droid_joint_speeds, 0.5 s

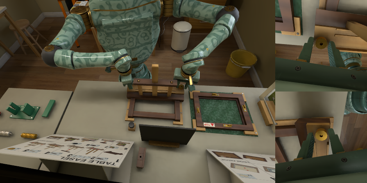R joints 100 24 -96 110 124 -95 26, 404 -42 938, -10 9 -99, -99 5 11, 33. L joints 106 45 -104 101 132 -102 65, 474 224 940, -14 -1 -99, -35 -93 6, 33. Torso joints 293. Base. Camera 923 -26 1584, -58 2 -81, 14 99 -8

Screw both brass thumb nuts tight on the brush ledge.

[0.23, -0.04, -0.26, 0.00, 0.03, 0.29, 1.29, 0.81, -0.21, 0.02, 0.29, 0.00, -0.01, -0.22, -1.32, 0.81, 0.000, 0.000, 0.000, 0.000]
